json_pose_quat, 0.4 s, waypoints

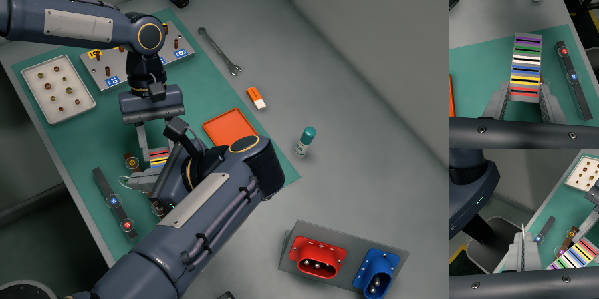R 492 -28 200, -52 56 -64, 78 61 -10, 1. L 571 50 108, -17 -56 -81, -95 32 -3, 39. Camera 372 -340 880, 35 37 -86, 83 -54 10
{"right": {"position": [0.492, -0.028, 0.200], "rotation": [0.396, -0.416, -0.806, -0.144], "gripper": 0.001}, "left": {"position": [0.571, 0.050, 0.108], "rotation": [0.243, 0.551, -0.775, 0.191], "gripper": 0.039}}

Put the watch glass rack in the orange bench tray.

{"right": {"position": [0.491, -0.028, 0.200], "gripper": 0.000}, "left": {"position": [0.544, 0.027, 0.124], "rotation": [0.295, 0.346, -0.873, 0.177], "gripper": 0.000}}
